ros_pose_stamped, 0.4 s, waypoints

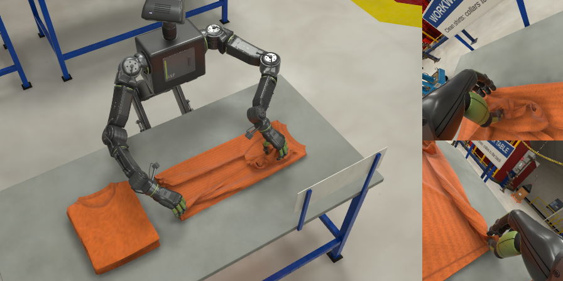R 652 -306 35, 25 20 -95, 73 60 32, 0, tips 16 43 122, 22 58 125, 4 55 123, -13 52 122, -28 54 110. L 637 171 74, -1 0 -100, -87 -49 1, 43, tips 14 -18 124, 22 -76 125, 4 -76 125, -12 -76 122, -28 -78 109. Base. Camera 1625 -700 1721, -56 32 -77, 50 86 -1
right_pose: {position: {x: 0.6520, y: -0.3063, z: 0.0348}, orientation: {x: 0.420, y: 0.893, z: 0.144, w: 0.069}}
right_gripper: {position: 0.0000}
right_thumb: {thumb_x: 0.0161, thumb_y: 0.0435, thumb_z: 0.1217}
right_index: {index_x: 0.0218, index_y: 0.0577, index_z: 0.1253}
right_middle: {middle_x: 0.0040, middle_y: 0.0550, middle_z: 0.1233}
right_ring: {ring_x: -0.0126, ring_y: 0.0522, ring_z: 0.1219}
right_little: {little_x: -0.0277, little_y: 0.0542, little_z: 0.1095}
left_pose: {position: {x: 0.6371, y: 0.1714, z: 0.0744}, orientation: {x: 0.863, y: -0.505, z: -0.001, w: 0.003}}
left_gripper: {position: 0.0433}
left_thumb: {thumb_x: 0.0145, thumb_y: -0.0177, thumb_z: 0.1239}
left_index: {index_x: 0.0215, index_y: -0.0760, index_z: 0.1251}
left_middle: {middle_x: 0.0038, middle_y: -0.0759, middle_z: 0.1250}
left_ring: {ring_x: -0.0124, ring_y: -0.0757, ring_z: 0.1220}
left_little: {little_x: -0.0276, little_y: -0.0779, little_z: 0.1091}
base: {forward: 0.0000, left: 0.0000, turn_left: 0.000}

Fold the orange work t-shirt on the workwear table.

right_pose: {position: {x: 0.6521, y: -0.3066, z: 0.0347}, orientation: {x: 0.420, y: 0.893, z: 0.144, w: 0.069}}
right_thumb: {thumb_x: 0.0175, thumb_y: 0.0562, thumb_z: 0.1161}
right_index: {index_x: 0.0206, index_y: 0.0461, index_z: 0.1208}
right_middle: {middle_x: 0.0041, middle_y: 0.0536, middle_z: 0.1226}
right_ring: {ring_x: -0.0126, ring_y: 0.0526, ring_z: 0.1219}
right_little: {little_x: -0.0276, little_y: 0.0542, little_z: 0.1096}
left_pose: {position: {x: 0.6374, y: 0.1710, z: 0.0679}, orientation: {x: 0.863, y: -0.505, z: 0.000, w: 0.002}}
left_gripper: {position: 0.0434}
left_thumb: {thumb_x: 0.0146, thumb_y: -0.0174, thumb_z: 0.1239}
left_index: {index_x: 0.0215, index_y: -0.0761, index_z: 0.1251}
left_middle: {middle_x: 0.0039, middle_y: -0.0763, middle_z: 0.1249}
left_ring: {ring_x: -0.0123, ring_y: -0.0758, ring_z: 0.1220}
left_little: {little_x: -0.0275, little_y: -0.0781, little_z: 0.1091}
base: {forward: -0.0002, left: 0.0000, turn_left: 0.000}
